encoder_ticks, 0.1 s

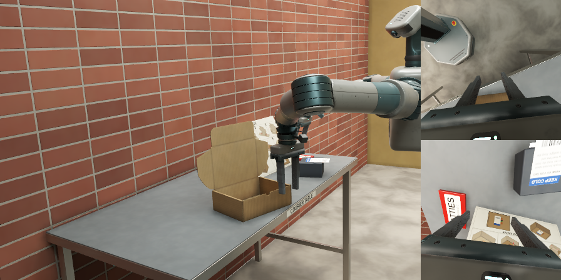R joints 84 70 -94 101 77 -67 42, 622 -484 121, 28 0 -96, 13 99 4, 122. L joints 111 62 -124 132 87 -72 41, 442 321 144, 0 0 -100, 45 89 0, 60. Torso joints 728. Base. Camera 37 1721 624, 44 -88 -20, -90 -44 -6
3006,2841,977,3195,2925,1282,2527,122,3307,2752,640,3546,3038,1228,2513,60,728,0,0,2048

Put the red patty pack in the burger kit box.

2996,2877,958,3119,2924,1347,2441,122,3306,2751,640,3546,3038,1228,2513,60,728,0,0,2048
